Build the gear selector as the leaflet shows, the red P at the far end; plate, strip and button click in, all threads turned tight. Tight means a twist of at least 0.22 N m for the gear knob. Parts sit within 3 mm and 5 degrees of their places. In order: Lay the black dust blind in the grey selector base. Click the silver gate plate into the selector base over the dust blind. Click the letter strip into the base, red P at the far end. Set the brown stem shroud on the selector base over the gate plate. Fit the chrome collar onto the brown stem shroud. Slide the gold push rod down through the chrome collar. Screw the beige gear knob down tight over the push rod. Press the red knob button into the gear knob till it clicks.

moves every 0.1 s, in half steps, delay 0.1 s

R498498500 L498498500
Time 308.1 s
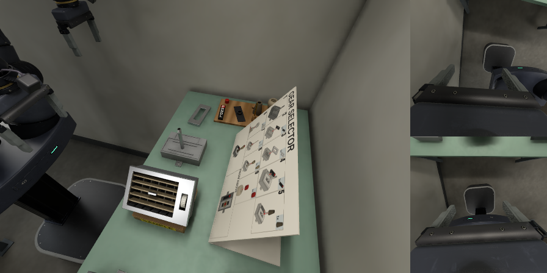C549 R397585333500600500480500402110e336509288 L392573426500600500480500402110e314508424

B503501498
B511505494
B522511487
B534516481
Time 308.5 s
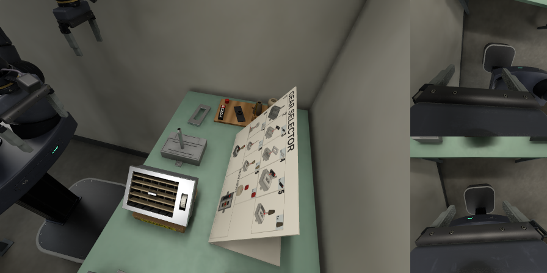C549 R399585333500600500479500402110e337509288 L395573425500600500479500402110e316508425

R504502501 B544521475
B551524472
B557526468
B562527465
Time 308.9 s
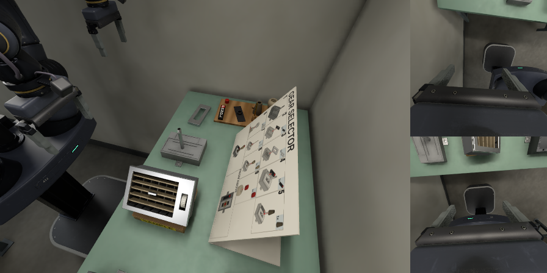C549 R418585331500600500472500404110e351509290 L420573424500600500472500404110e338508428

B564528464
B563529465
B558527467
L494498500 B553524470
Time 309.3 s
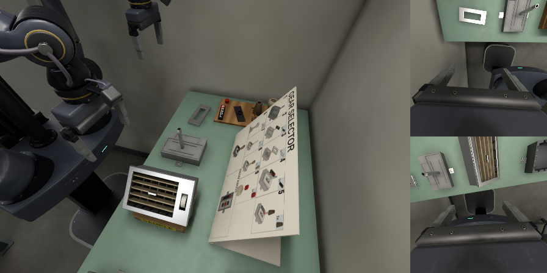C549 R443585325500600500463500407110e371509292 L455573417499600500462500407110e373508430

B546521474
B537517479
B525512485
B514507491
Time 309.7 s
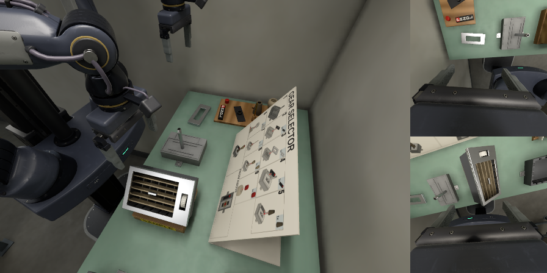C549 R459585320500600500456500410110e387509292 L477573411499600500456500410110e399508429

hold
hold
hold
hold
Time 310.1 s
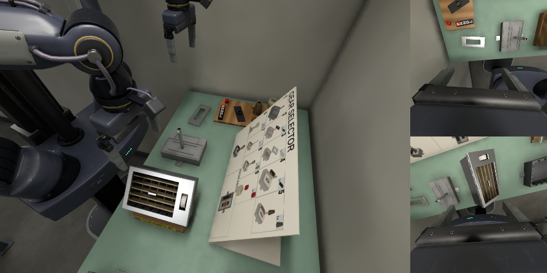C549 R460585320500600500455500411110e389509291 L479573410500600500455500411110e403508429

hold
hold
hold
R487496478 L512516502500506502460
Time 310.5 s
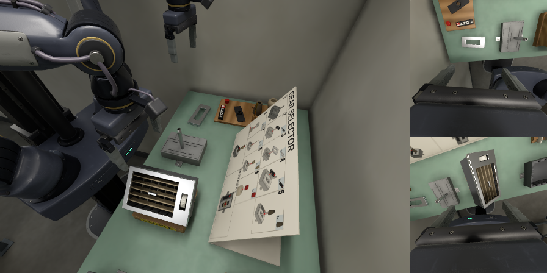C549 R461585319500600500455500411110e390509291 L480573410500600500455500411110e404508429

R478494455 L530534501502514504460
R467492427 L540546501504524506460
R459490413 L538544503506532508500
R452488404 L536544503506536508460
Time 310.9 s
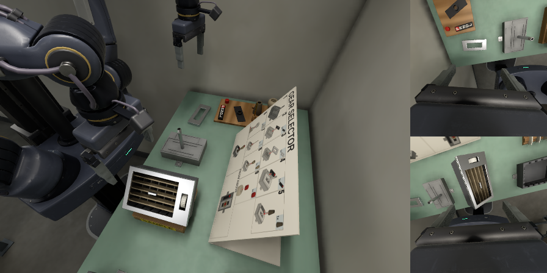C549 R455584307500600500455500411110e381508288 L487581410495600503442500418090e415508429

R450488400 L538544505508538508460
R450488402 L538544505508538508460
R451488406 L538544505508538508500
R455490414 L538542503510538506500
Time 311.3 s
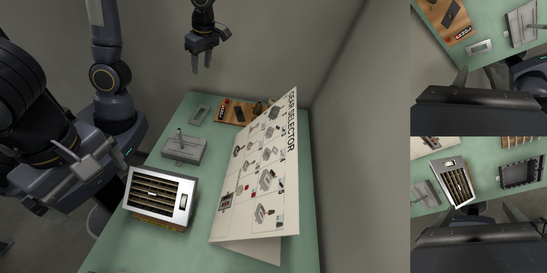C549 R447582289500600500455500411110e371508285 L494590411491599509425499434040e426508428

R457490420 L538542505510538506500
R468492439 L538542505510538504500
R477494461 L538542507510538504500
R487496480 L540544507512538504500
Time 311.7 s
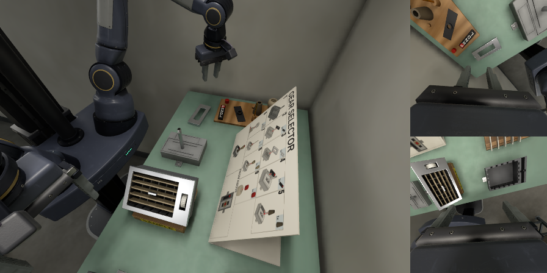C549 R440580274500600500455500410110e363508285 L502599412491598519410500457036e439511427

L542544504512538504500
L542544504512538502500
L542542504512538500500
L540542507512538500500
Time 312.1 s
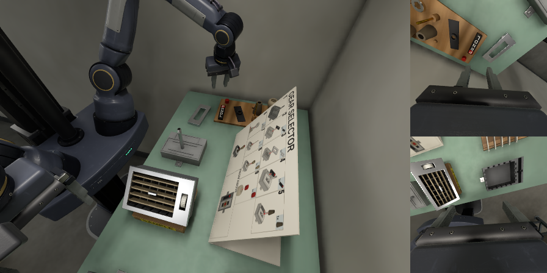C549 R439580273500600500455500411110e362508285 L511608413495596529401500483036e450515425

L540542505512536500500
L542542504512538500500
L544540502512538498500
L544542504512538498500
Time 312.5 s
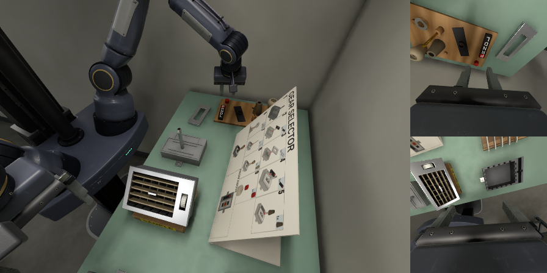C549 R439580273500600500455500411110e362508285 L520617414503593537400500509036e459519423

L544542502512538498500
L542542502510534496500
L542540502508530496500
L536536503506522496500
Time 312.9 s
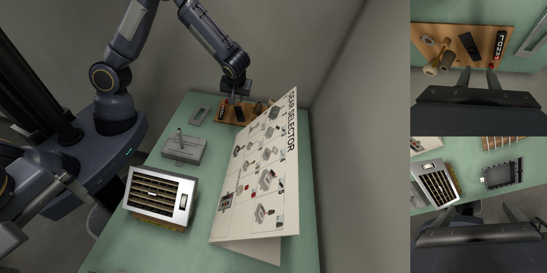C549 R439580273500600500455500411110e362508285 L530626414515590542406500534036e466524421

L530528501504514498500
L516516501
hold
hold
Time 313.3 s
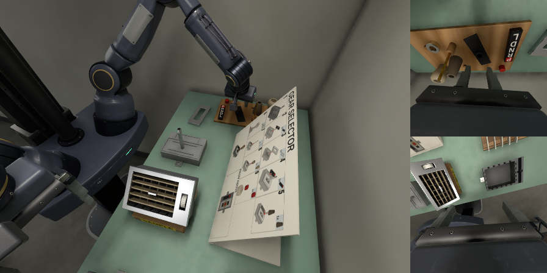C549 R439580273500600500455500411110e362508285 L535631415520588543410500543036e472528419

hold
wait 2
R496498500 L496498498
hold
L496496500
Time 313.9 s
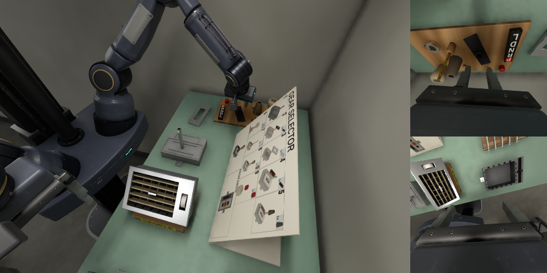C549 R439580273500600500455500411110e362508285 L535631415520588542409500542036e471528419

R496500500
hold
L498502500
L498518500
L500534500
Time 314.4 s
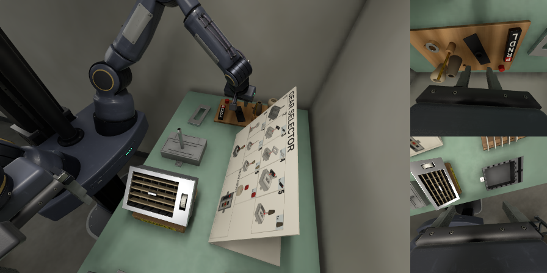C549 R438580273500600500455500411110e362508285 L535631415520588542409500542036e471528419

L500542500e524524499
L498538500e522522501
L498532500
L498526500
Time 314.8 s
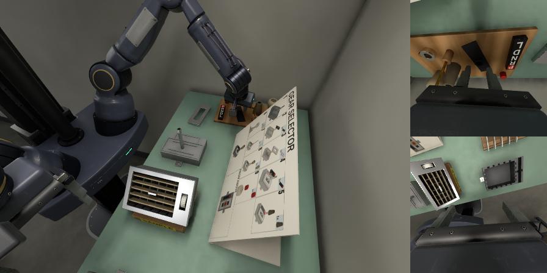C549 R438580273500600500455500411110e362508285 L535639415520588543409500542036e475532419

L498516500
hold
hold
hold
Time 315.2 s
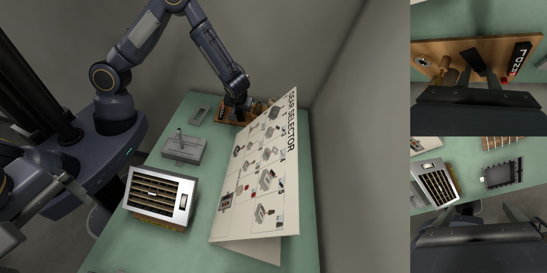C549 R438580273500600500455500411110e362508285 L535643415520588543409500542036e477534419

R498498500 L498498498500500500464
hold
hold
hold
hold
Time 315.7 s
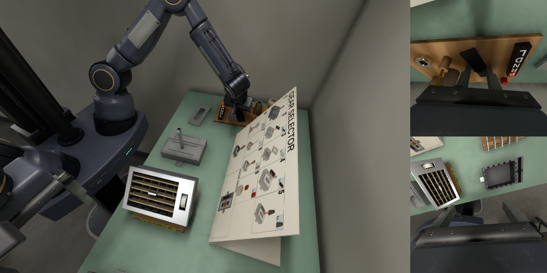C549 R438580273500600500455500411110e362508285 L535643414520588543409500542036e477534418

hold
hold
hold
L498486500
L498464500
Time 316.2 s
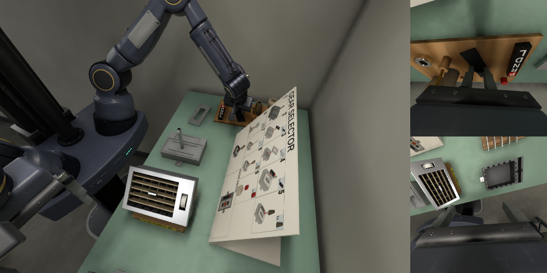C549 R438580273500600500455500411110e362508285 L535642415520588543409500542022e477534419

L488442492500492498500
L473426481500480500500
L457426468500472500500
L446434458500466500500
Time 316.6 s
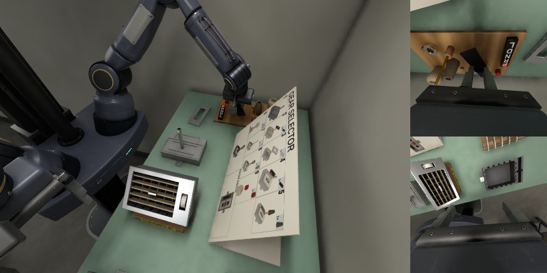C549 R438580273500600500455500411110e362508285 L532631412516588544406500534022e472529419

L438444452500462500500
L436452448500460502500
L434458446500460502500
L432460442500460500500
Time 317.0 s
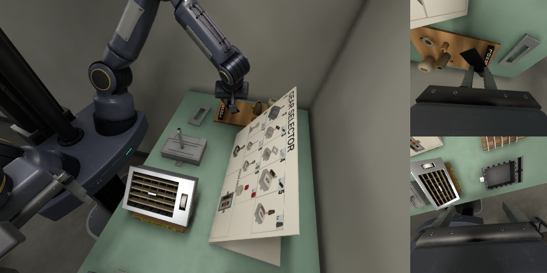C549 R438580273500600500455500411110e362508285 L520620402504588547400500509022e467523415

L430464443500462500500
L430466441500462502500
L428468441500462502500
L430472441500460500500
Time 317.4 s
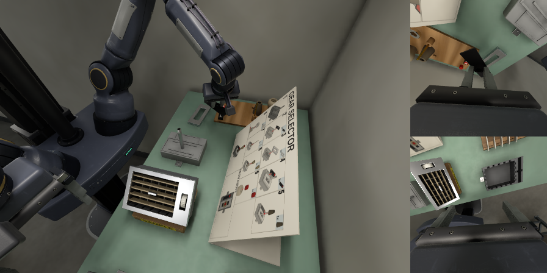C549 R438580273500600500455500411110e362508285 L506612390492588546402500482022e464520411

L428474439500460500500
L430476439498462500500
L428478437498462502500
L428482437500460502500e497498486
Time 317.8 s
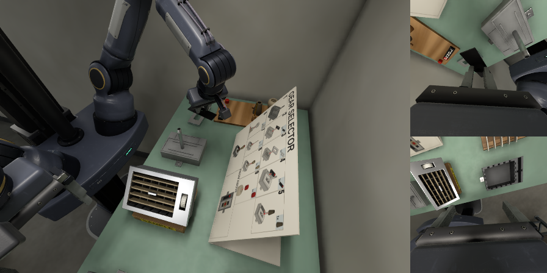C549 R438580273500600500455500411110e362508285 L492607377480589542410501456022e461518407

L430490439500464502500
L434496442500468500500
L444504450500476500500
L461512465500486500500
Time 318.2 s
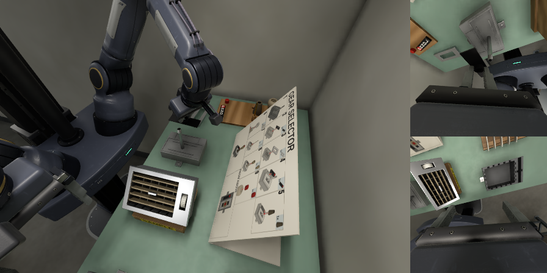C549 R438580273500600500455500411110e362508285 L478606365470588536424501435022e460517404

L475514479498494500500
L488508490498498500500
hold
hold
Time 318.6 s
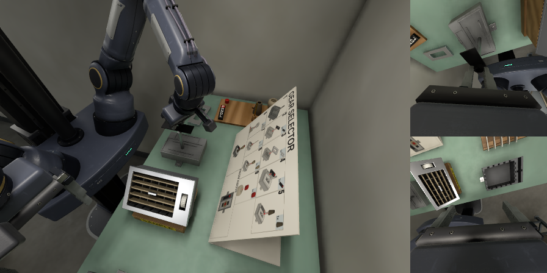C549 R438580273500600500455500411110e362508285 L473608361468588534427500432022e461517401

hold
hold
hold
L500500504
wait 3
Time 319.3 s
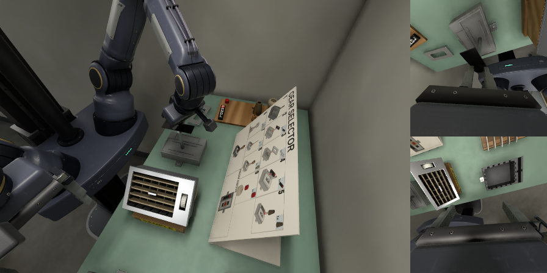C549 R438580273500600500455500411110e362508285 L474608361468588534427500432022e461517402

L502506500
L502514498500498500500
L502518500
L500516500
L498510502
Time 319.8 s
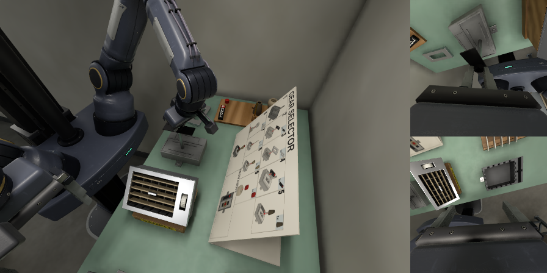C549 R438580273500600500455500411110e362508285 L474610361468588534427500431022e462518401

hold
hold
hold
L498516500
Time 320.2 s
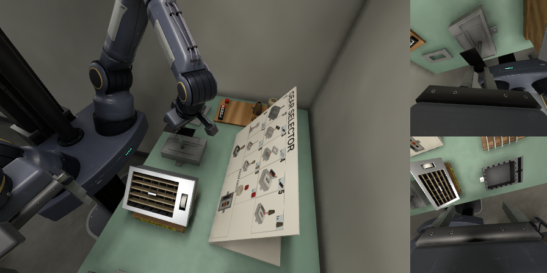C549 R438580273500600500455500411110e362508285 L474612361468588534427500431022e463519400

L498536500
L498556502
L500566502
L500570502
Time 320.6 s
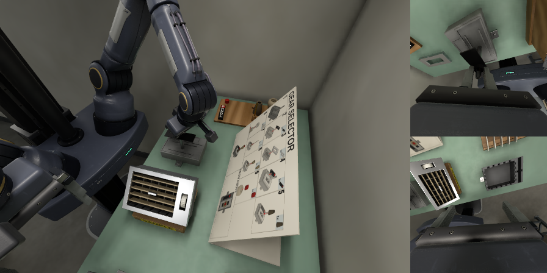C549 R438580273500600500455500411110e362508285 L474620361468588534427500431022e465521398

L498562500
L498548500
L498534502
L498516502
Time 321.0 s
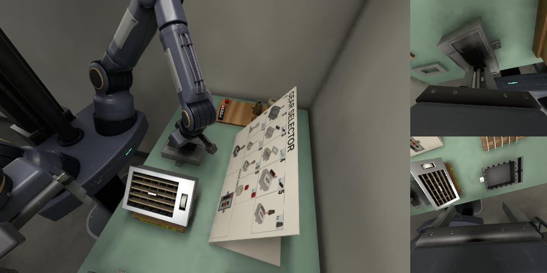C549 R438580273500600500455500411110e362508285 L474632361468588534427500431022e471526394

hold
hold
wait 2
L500508500
L500516500
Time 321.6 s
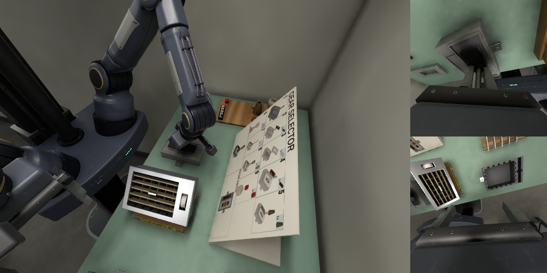C549 R438580273500600500455500411110e362508285 L474633361468588534427500431022e472527393

L498514500
hold
hold
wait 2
L498500502498500498511
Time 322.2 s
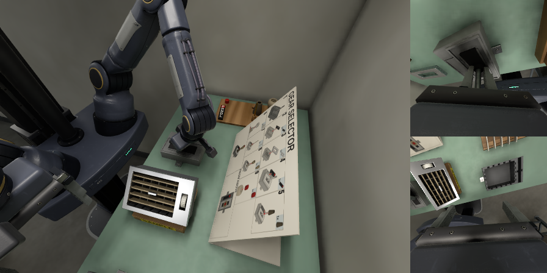C549 R438580273500600500455500411110e362508285 L474636361468588534427500431022e473528392

hold
L498500502500500500500
hold
hold
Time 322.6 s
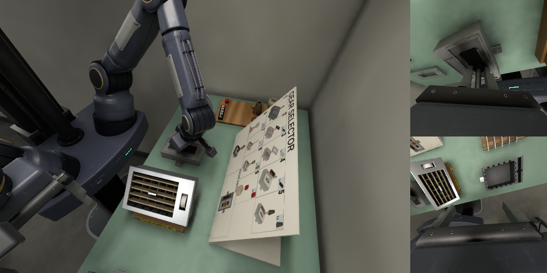C549 R438580273500600500455500411110e362508285 L474636361468588534427500431032e473528392

hold
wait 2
L490478508500500500538
L479456519500502500500
L469440537500512500500
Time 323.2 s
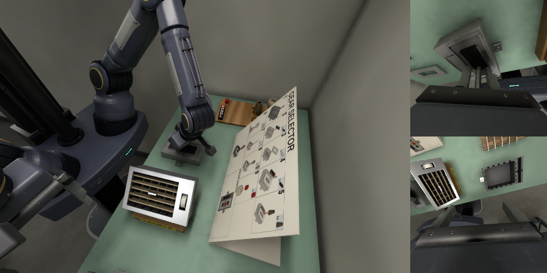C549 R438580273500600500455500411110e362508285 L473633362468588534427500431033e472527393

L464438551500522500500
L468448557502530500500
L476460561504536502500
L486472563504538502500
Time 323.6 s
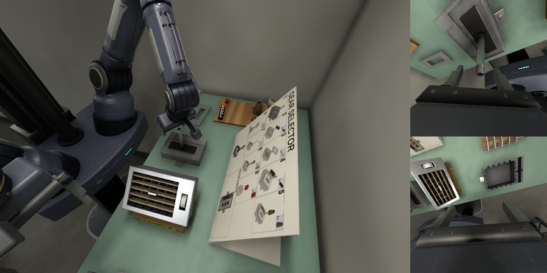C549 R438580273500600500455500411110e362508285 L466621373475588540415500448071e460517404

L492478566502538502500
L497484570502538502500
L503490572502538500500
L513498570504538500500
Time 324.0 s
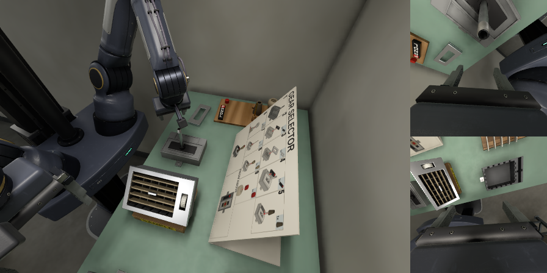C549 R438580273500600500455500411110e362508285 L466618385485587546405500469071e454514410

L520504567504538500500
L526512565504538500500
L530516563502540500500
L536522557502540500500
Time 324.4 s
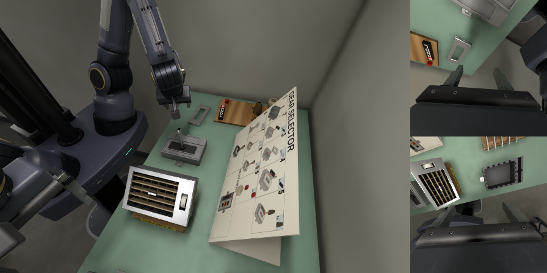C549 R438580273500600500455500411110e362508285 L471619399498586550400500496071e448512417

L540524553502538500500
L544530546504538498500
L546532542504538498500
L545534534502536498500
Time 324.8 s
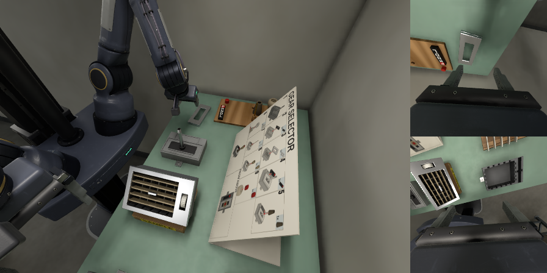C549 R438580273500600500455500411110e362508285 L479625409512585550403500523071e447512420

L545536528502530498500
L539534519500518498500
L530528509e534520499
L516514503500502498500
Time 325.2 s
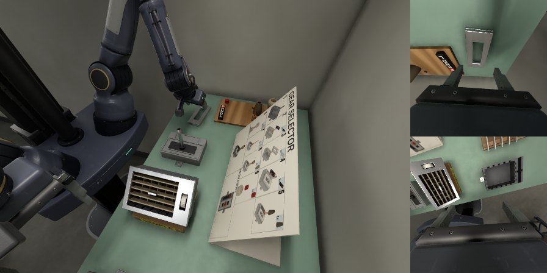C549 R438580273500600500455500411110e362508285 L488633414521585548408500540071e453515419

hold
hold
L498498500500500500500
hold
hold
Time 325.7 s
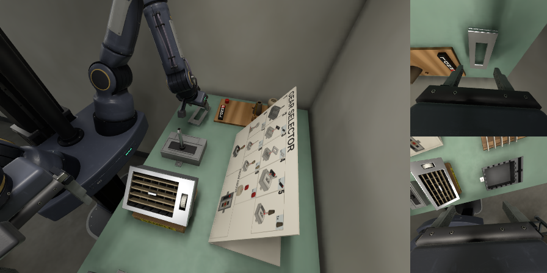C549 R438580273500600500455500411110e362508285 L490634414522585548409501541071e456516419

L496518500
L496534500
L496542500
L498538500
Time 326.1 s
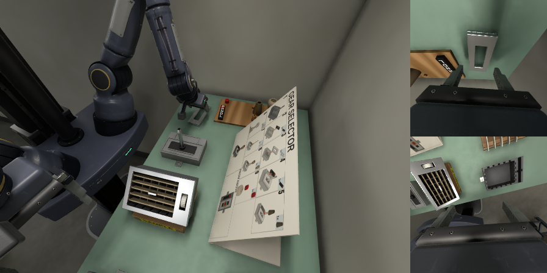C549 R438580273500600500455500411110e362508285 L489637414522585548409500541071e459518418

L498534500
L498526502
L498514500
L498506500
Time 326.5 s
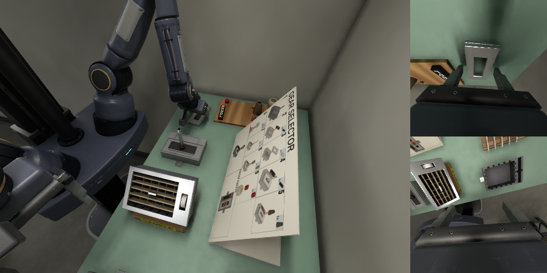C549 R438580273500600500455500411110e362508285 L489645415522585548409500540071e467523415

L498500500500500500500
hold
L498498500500500500460
L500498500500500500460
L500498500500500500460
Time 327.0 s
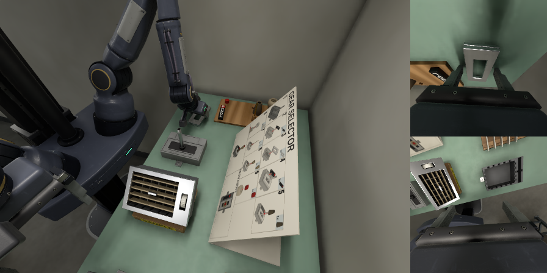C549 R438580273500600500455500411110e362508285 L489645414522585548409500540071e467523415

hold
L498498500500500500460
L498498500500500500490
L498494500500500500490
L498476500500498500490
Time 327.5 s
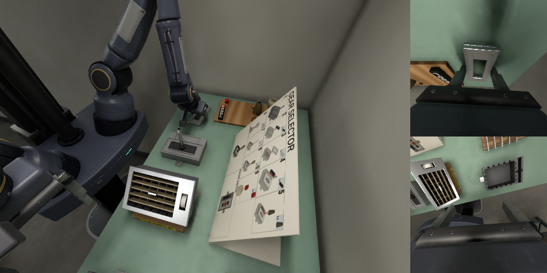C549 R438580273500600500455500411110e362508285 L489645414521585548409500540057e467523415

L498454500500494500500
L496440496500482500500
L492436490500470500500
L489442482500464500500
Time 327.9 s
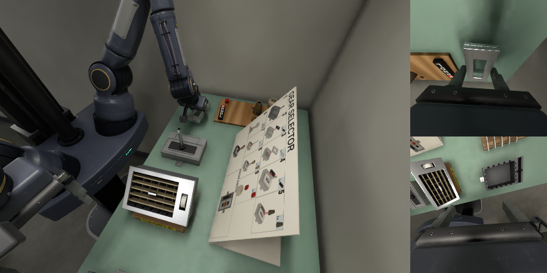C549 R438580273500600500455500411110e362508285 L489638414519585549406500535057e460519417

L489448478500462500500
L489454476500460500500
L489456472500460500500
L487460468500460500500
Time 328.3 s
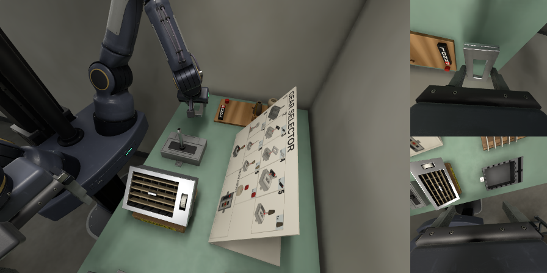C549 R438580273500600500455500411110e362508285 L487627410505585552400500509057e455515418

L487462464500462500500
L487464460500460500500
L487466460500462500500
L486468458500462500500
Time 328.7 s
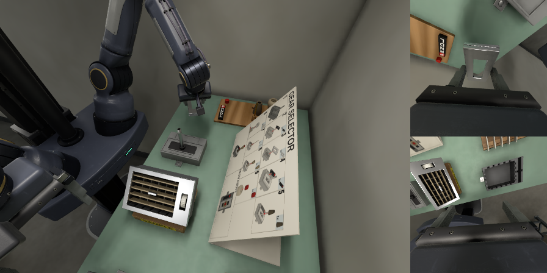C549 R438580273500600500455500411110e362508285 L485619402490585552402500481057e454515416

L486470456500462500500
L486472454500460500500
L486474454500462502500
L484474453500460502500
